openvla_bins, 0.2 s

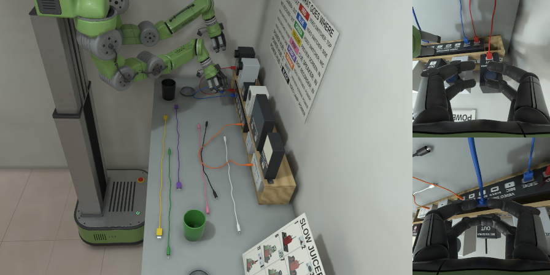R 85 -244 1644, 52 77 37, 38 -60 71, 14, tips 18 -13 130, 18 17 131, -18 4 131, -18 -5 131. L 84 -467 1696, 37 70 60, 8 -67 74, 18, tips 18 17 131, 18 -17 131, -18 -17 130, -18 16 131. Base. Camera 1070, 9 -73 -68

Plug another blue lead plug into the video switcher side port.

132 119 141 127 118 104 0 128 128 128 128 128 128 128 128 128 128 128 128 131 124 127 128 131 125 36 128 128 128 128 128 128 128 128 128 128 128 128 128 128 128
